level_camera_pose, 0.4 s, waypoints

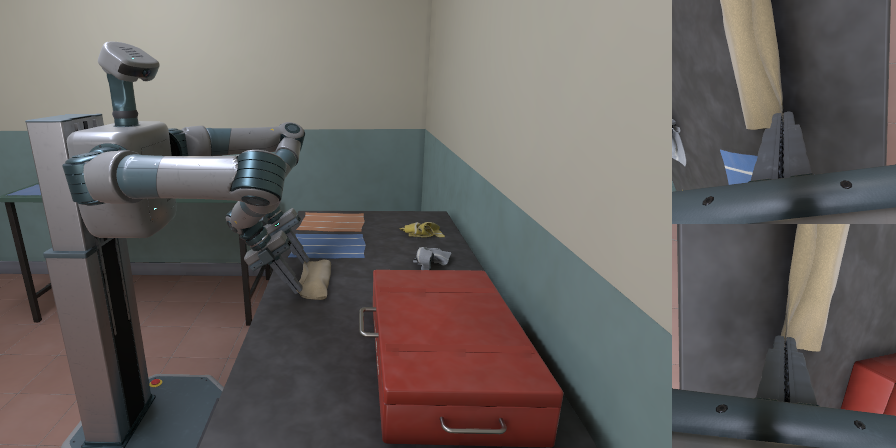R -119 595 1213, 55 83 3, 83 -55 -3, 2. L -111 596 1426, 54 84 -7, -84 55 3, 2. Base. Camera 625, 0 31 95, 100 1 0
R470649553555583503583445497002 L472649607554584493416555503002 B500500500

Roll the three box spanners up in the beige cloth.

R476644553546589503589455497001 L478644606545589493411545504000
